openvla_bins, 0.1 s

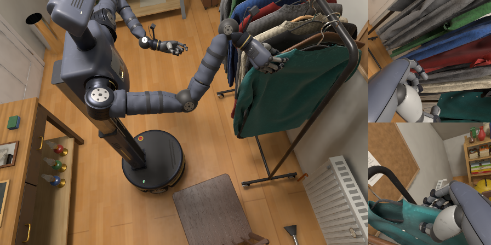R 353 -229 871, 90 8 44, 15 86 -48, 20, tips 15 24 124, 28 58 125, 4 60 125, -13 61 122, -25 61 109. L -6 -394 1336, 73 58 -37, -65 43 -63, 37, tips 15 -11 113, 15 -83 115, 6 -44 74, -10 -40 66, -21 -39 59. Camera 2151, -12 -47 -88

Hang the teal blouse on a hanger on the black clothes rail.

135 127 128 128 128 128 15 128 128 128 128 128 128 128 128 128 128 128 128 128 128 128 128 128 128 128 128 128 100 128 128 128 128 128 128 128 128 128 128 128 128 128 128 128
